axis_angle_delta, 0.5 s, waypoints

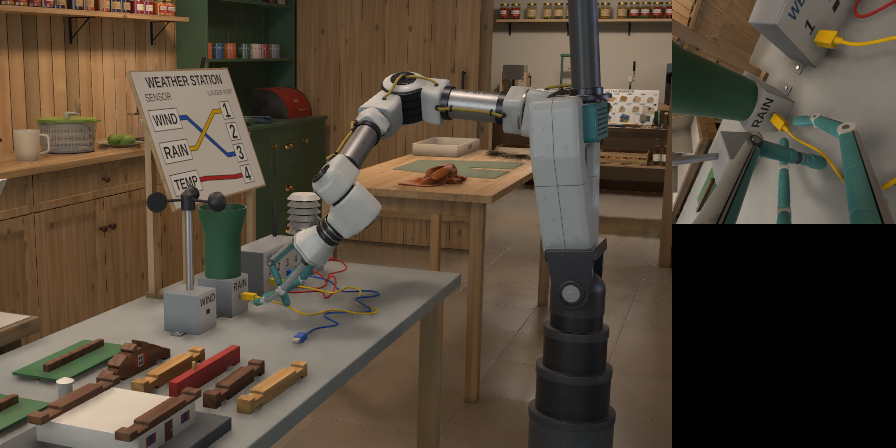R 637 93 808, 74 4 -67, -67 -2 -74, 52, tips 0 53 154, 19 11 200, -19 11 199. Base. Camera -299 1773 1305, 41 -90 -18, -91 -41 1

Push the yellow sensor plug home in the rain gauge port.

position: -0.3 0.0 0.0; rotation: -0.25 -0.97 -0.02 2.3; gripper: 5.2; thumb: 0.0 0.0 0.0; index: 0.0 0.0 0.0; middle: 0.0 0.0 0.0
